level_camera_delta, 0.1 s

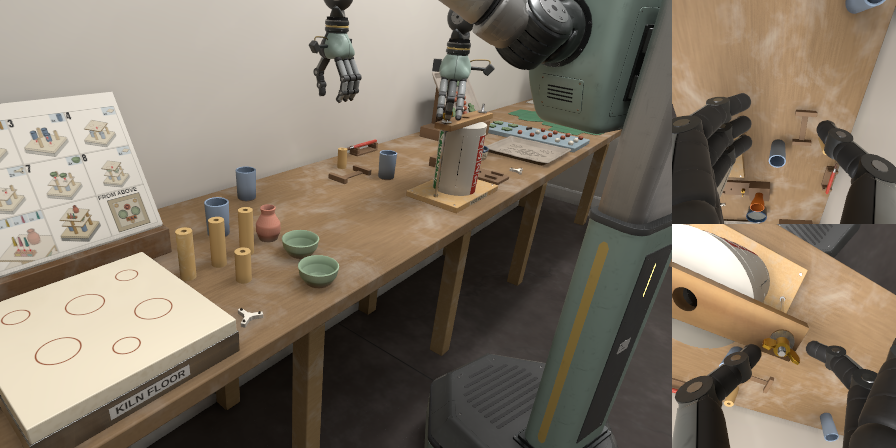R 314 271 1278, -1 100 -1, -22 -1 -98, 43, tips 0 -31 144, 23 102 130, 0 29 146, -23 102 129. L 5 234 1275, 0 100 -1, -73 1 68, 64, tips 0 42 146, 23 -39 147, 0 -40 147, -23 -39 147. Base. Camera 536, 2 44 90, 100 -5 0

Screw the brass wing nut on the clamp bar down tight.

R501500502500500500499t500500500i500500500m500500500r500499500 L501500501500500500501t500500500i500499500m500500500r500500500 B500500500
